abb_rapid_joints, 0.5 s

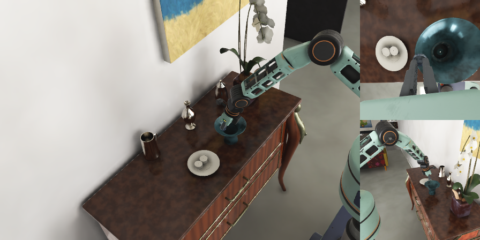R joints 92 52 25 89 -41 26 -138, 210 -671 129, 12 -34 -93, -99 -6 -10, 10. Torso joints 254. Camera 1085 35 1337, -47 -53 -71, -65 75 -12
MoveAbsJ [92.5,52.0,25.5,88.9,-40.8,26.0,-137.5], vmax, fine, tool0;
g_MoveTo 10.0;
Set_torso [253.8];

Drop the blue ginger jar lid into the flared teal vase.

MoveAbsJ [86.2,52.6,11.2,92.8,-48.0,16.3,-127.3], vmax, fine, tool0;
g_MoveTo 5.8;
